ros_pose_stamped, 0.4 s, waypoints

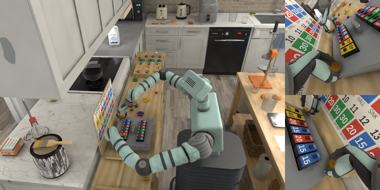R 611 -186 912, 1 0 -100, 90 44 1, 29, tips 13 20 104, 20 60 105, 5 64 106. L 616 66 912, 0 0 -100, -44 90 0, 30, tips 13 -19 105, 21 -64 106, 6 -61 105. Base. Camera 231 1021 2012, 15 -80 -58, -99 -15 -4
right_pose: {position: {x: 0.6109, y: -0.1861, z: 0.9116}, orientation: {x: 0.527, y: 0.850, z: 0.001, w: 0.003}}
right_gripper: {position: 0.0294}
right_thumb: {thumb_x: 0.0132, thumb_y: 0.0199, thumb_z: 0.1043}
right_index: {index_x: 0.0201, index_y: 0.0602, index_z: 0.1054}
right_middle: {middle_x: 0.0053, middle_y: 0.0637, middle_z: 0.1063}
left_pose: {position: {x: 0.6164, y: 0.0657, z: 0.9117}, orientation: {x: -0.227, y: 0.974, z: -0.001, w: 0.002}}
left_gripper: {position: 0.0302}
left_thumb: {thumb_x: 0.0126, thumb_y: -0.0194, thumb_z: 0.1045}
left_index: {index_x: 0.0210, index_y: -0.0639, index_z: 0.1059}
left_middle: {middle_x: 0.0056, middle_y: -0.0605, middle_z: 0.1054}
base: {forward: 0.0000, left: 0.0000, turn_left: 0.000}

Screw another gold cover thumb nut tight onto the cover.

right_pose: {position: {x: 0.6112, y: -0.1917, z: 0.9115}, orientation: {x: 0.528, y: 0.849, z: 0.000, w: 0.003}}
right_gripper: {position: 0.0146}
right_thumb: {thumb_x: 0.0130, thumb_y: 0.0197, thumb_z: 0.1043}
right_index: {index_x: 0.0199, index_y: 0.0582, index_z: 0.1052}
right_middle: {middle_x: 0.0051, middle_y: 0.0520, middle_z: 0.1032}
left_pose: {position: {x: 0.6113, y: 0.0647, z: 0.9118}, orientation: {x: -0.226, y: 0.974, z: -0.001, w: 0.001}}
left_gripper: {position: 0.0152}
left_thumb: {thumb_x: 0.0127, thumb_y: -0.0191, thumb_z: 0.1046}
left_index: {index_x: 0.0191, index_y: -0.0502, index_z: 0.1033}
left_middle: {middle_x: 0.0054, middle_y: -0.0585, middle_z: 0.1051}
base: {forward: 0.0001, left: 0.0002, turn_left: 0.000}
